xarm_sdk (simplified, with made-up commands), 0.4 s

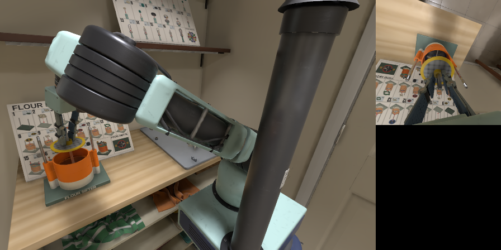R 492 349 200, 27 16 -95, -49 87 1, 21. Base. Camera -167 374 499, 70 -59 -40, -63 -78 6
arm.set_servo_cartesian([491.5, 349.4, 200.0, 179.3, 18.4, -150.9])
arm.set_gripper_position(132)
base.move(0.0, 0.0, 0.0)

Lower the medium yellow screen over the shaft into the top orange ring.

arm.set_servo_cartesian([490.9, 349.8, 160.6, 179.4, 19.7, -150.8])
arm.set_gripper_position(0)
base.move(-0.1, -0.1, 0.0)
